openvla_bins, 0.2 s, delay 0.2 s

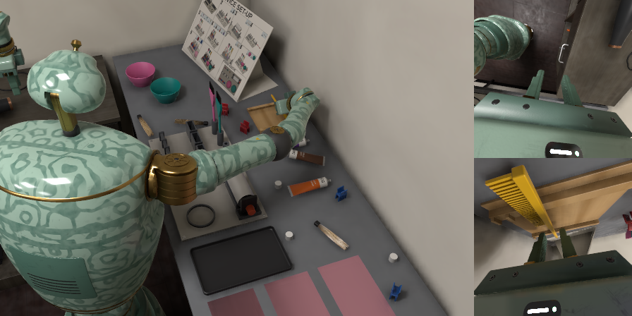R 162 -180 1787, -25 -2 97, -94 23 -24, 27. L -651 -211 1486, -1 71 70, -31 -67 67, 36. Base. Camera 1160, 0 -71 -70

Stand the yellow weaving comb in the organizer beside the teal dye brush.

128 128 128 128 128 128 62 128 128 128 128 128 128 82 128 128 128
